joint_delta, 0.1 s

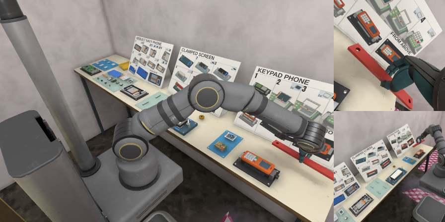R joints 37 52 -17 71 -122 -40 103, 510 -375 85, 0 -1 -100, 99 -14 0, 20, tips 12 23 104, 19 55 105, 5 55 105. Torso joints 565. Base. Camera -132 -418 680, 51 62 -59, 72 -68 -9

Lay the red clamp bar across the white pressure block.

R465381536671496566478485t504532485i499481493m499484492 B500500500
